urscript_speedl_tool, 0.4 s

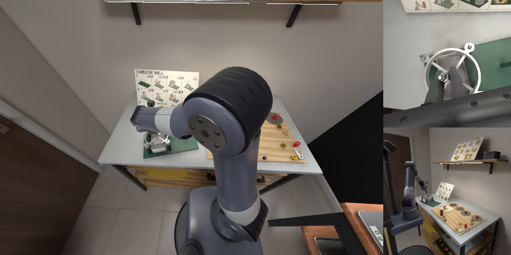R -194 518 407, -13 87 48, 97 0 26, 14. Base. Camera 679, 0 78 62, 100 0 0

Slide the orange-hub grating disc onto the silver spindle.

speedl(in_tool([0.000, 0.000, 0.000, 0.00, 0.00, 0.00]), a=5)
rq_move(187)
set_base([0.000, 0.000, 0.000])
